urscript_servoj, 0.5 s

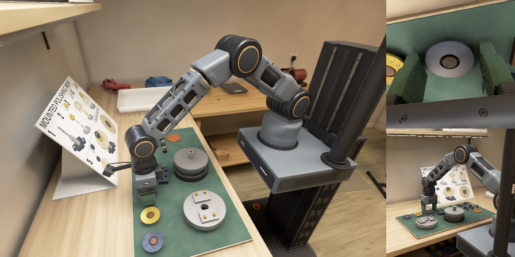R joints -15 49 81 0 50 12, 581 136 33, -1 0 -100, 5 -100 0, 64. Torso joints 532. Base. Camera 551 580 526, -20 -83 -52, -97 22 2
servoj([-0.2537, 0.8617, 1.4195, 0.0073, 0.8664, 0.2022])
rq_move(81)
set_torso([0.532])
set_base([0.000, 0.000, 0.0000])

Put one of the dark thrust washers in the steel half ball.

servoj([-0.2540, 0.8583, 1.4188, 0.0073, 0.8704, 0.2026])
rq_move(125)
set_base([0.000, 0.000, -0.0003])
